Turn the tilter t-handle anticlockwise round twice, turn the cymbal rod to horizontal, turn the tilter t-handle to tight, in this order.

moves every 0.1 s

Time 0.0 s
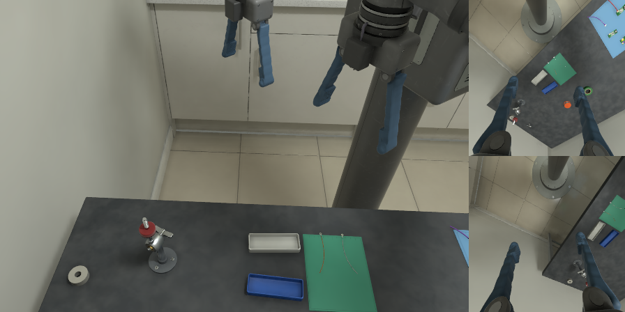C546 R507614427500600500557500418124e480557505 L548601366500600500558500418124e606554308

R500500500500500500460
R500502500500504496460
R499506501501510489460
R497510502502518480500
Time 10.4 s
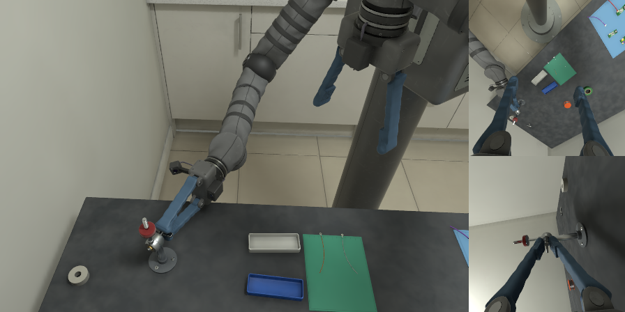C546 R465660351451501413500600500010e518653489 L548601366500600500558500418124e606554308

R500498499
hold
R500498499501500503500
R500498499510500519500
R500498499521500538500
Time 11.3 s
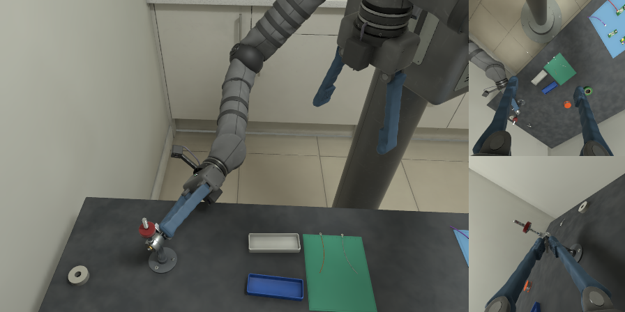C546 R465660351451500413445577531010e507644490 L548601366500600500558500418124e606554308

R501498499532499558500e472470495
R501498499533500558500e473469494
R501498499533500558500
R501498499532499558500
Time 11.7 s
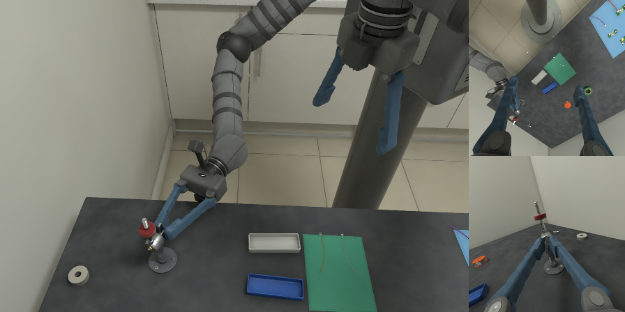C546 R465660351450500413413500550010e499635488 L548601366500600500558500418124e606554308

R501498498532499558500
R501498498532499558500
R501498498533499558500e483471487
R501498498533499558500e484469485
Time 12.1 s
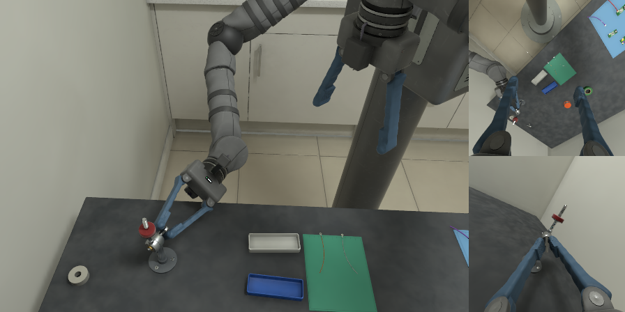C546 R464660351451500413438429535010e493626485 L548601366500600500558500418124e606554308

R501498498533499558500e485469484
R501498498530499555540e489473484
R501498498522500539540
R501498498511500520540
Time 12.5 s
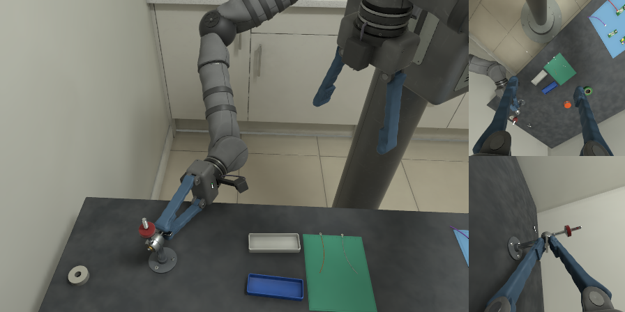C546 R465660351451500413494400503012e489617480 L548601366500600500558500418124e606554308

R501499499504500507540
R499501501501500501523
hold
hold
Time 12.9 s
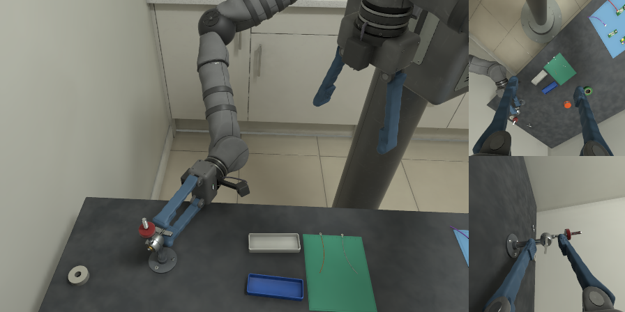C546 R465659351451500413500400500053e489616479 L548601366500600500558500418124e606554308

hold
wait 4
R500501500
hold
hold
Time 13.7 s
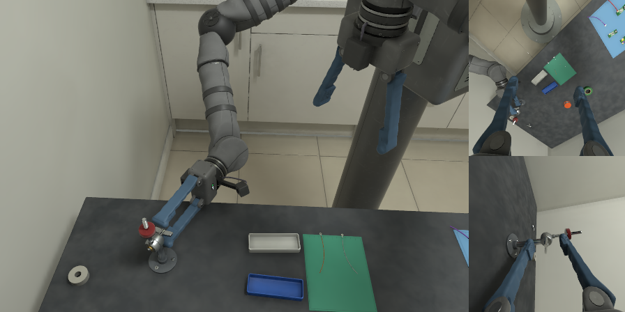C546 R465660351451500413500400500056e489617479 L548601366500600500558500418124e606554308

hold
R501501500490500481500
R500501500479500462500
R500501500470500447500
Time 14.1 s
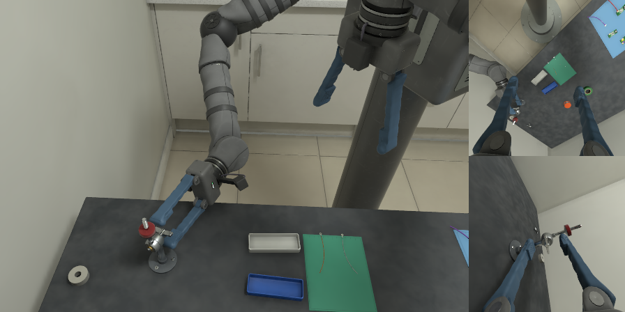C546 R465660351451501413474405514056e490619481 L548601366500600500558500418124e606554308

R500500500468500444500e512525513
R500500500468500444500
R500499501468500444500
R500500501468500443500
